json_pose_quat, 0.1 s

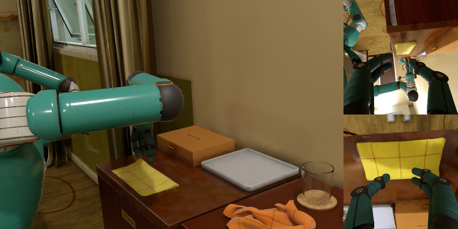R 468 -3 78, 0 1 -100, 1 100 1, 46, tips 0 -32 145, 12 31 146, -12 31 147. L 406 289 120, 10 -82 -57, 99 0 17, 37, tips 0 27 145, 12 -26 146, -12 -26 147. Base. Camera -37 -1070 520, 48 84 -26, 86 -51 -7
{"right": {"position": [0.468, -0.003, 0.078], "rotation": [0.000, 0.003, 1.000, 0.003], "gripper": 0.046, "thumb": [0.000, -0.032, 0.145], "index": [0.012, 0.031, 0.146], "middle": [-0.012, 0.031, 0.147]}, "left": {"position": [0.406, 0.289, 0.120], "rotation": [0.377, 0.654, 0.598, -0.269], "gripper": 0.037, "thumb": [0.000, 0.027, 0.145], "index": [0.012, -0.026, 0.146], "middle": [-0.012, -0.026, 0.147]}, "base": [0.000, 0.000, 0.000]}

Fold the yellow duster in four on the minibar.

{"right": {"position": [0.468, -0.002, 0.078], "rotation": [0.001, 0.006, 1.000, 0.003], "thumb": [0.000, -0.033, 0.145], "middle": [-0.012, 0.031, 0.146]}, "left": {"position": [0.406, 0.290, 0.121], "rotation": [0.378, 0.653, 0.598, -0.272], "gripper": 0.036}}
